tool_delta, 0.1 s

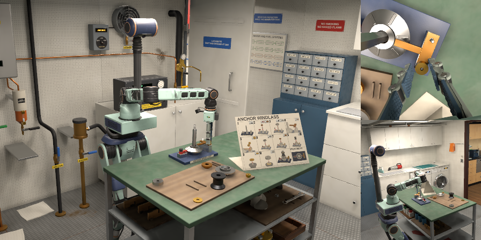R 188 684 1970, 1 100 -1, 27 1 96, 35. Base. Camera 1640, 1 28 96, 100 -3 0

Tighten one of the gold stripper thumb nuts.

R500500500500500496500
